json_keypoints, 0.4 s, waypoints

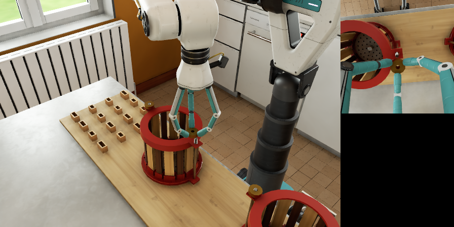R 507 35 1120, 0 0 -100, 58 81 0, 24, tips 0 -17 198, 16 10 199, -16 10 199. Base. Camera 906 454 1635, -48 -61 -62, -78 63 -2
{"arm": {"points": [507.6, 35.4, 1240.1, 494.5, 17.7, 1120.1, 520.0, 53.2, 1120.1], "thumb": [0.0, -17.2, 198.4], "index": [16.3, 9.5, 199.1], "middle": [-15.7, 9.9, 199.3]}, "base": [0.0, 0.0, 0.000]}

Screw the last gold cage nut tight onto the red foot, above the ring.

{"arm": {"points": [503.3, 35.0, 1236.0, 494.2, 23.4, 1116.0, 511.3, 47.1, 1116.0], "thumb": [0.0, -5.7, 194.8], "index": [-1.4, 0.2, 192.2], "middle": [1.9, 0.3, 193.2]}, "base": [0.0, 0.1, 0.000]}
